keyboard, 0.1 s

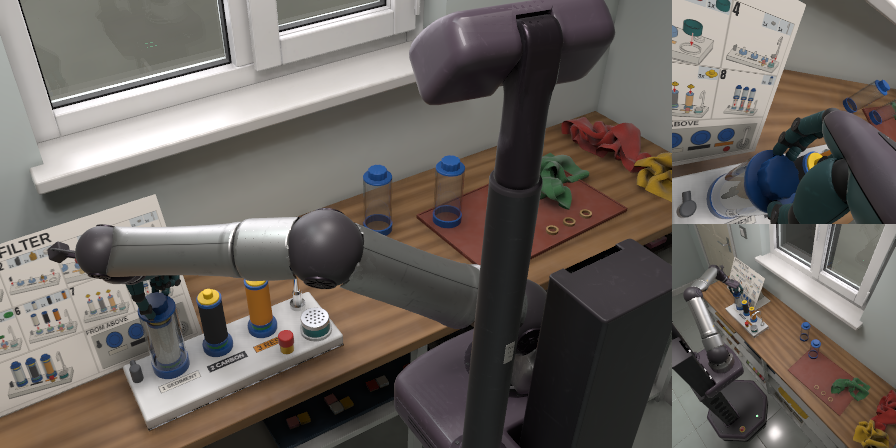R -355 867 927, 0 100 0, 22 0 97, 45, tips 7 16 124, 25 74 125, 7 77 125, -10 42 57, -22 42 51. Base. Camera 1868, -2 61 79, 100 4 0

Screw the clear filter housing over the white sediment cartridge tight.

> z12 thumb 2 0 0 index 0 -2 0 ring 1 0 0 little 0 -1 0
